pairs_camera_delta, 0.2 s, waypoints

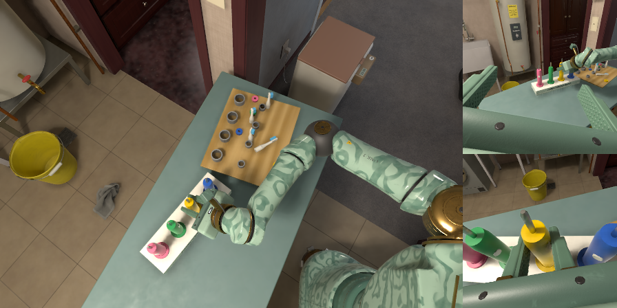R -113 135 818, -71 -13 69, 45 -84 31, 27. L 39 515 415, -51 -77 39, 84 -35 41, 110. Base. Camera 1781, -3 -36 -93

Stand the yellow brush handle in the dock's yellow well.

R: position x=+1 y=+2 z=+5 grip=-27 | L: position x=+0 y=+0 z=+0 | base forward=+0 left=+0 turn_left=+0.0
